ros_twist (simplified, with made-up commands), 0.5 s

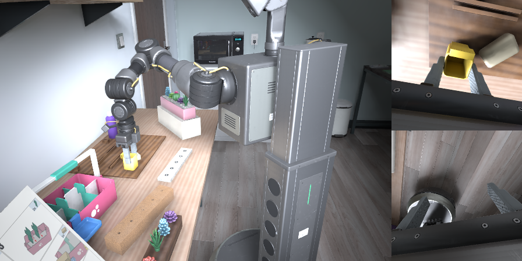R 505 -416 35, 0 0 -100, 0 -100 0, 110. L 296 486 58, 0 0 -100, 74 -67 0, 44. Camera -721 677 604, 83 -39 -40, -44 -90 -4

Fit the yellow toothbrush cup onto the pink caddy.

right_twist: {linear: {x: 0.000, y: 0.000, z: 0.000}, angular: {x: 0.00, y: 0.00, z: 0.00}}
right_gripper: {position: 0.110}
left_twist: {linear: {x: -0.040, y: 0.064, z: 0.162}, angular: {x: 0.00, y: 0.00, z: 0.00}}
left_gripper: {position: 0.041}
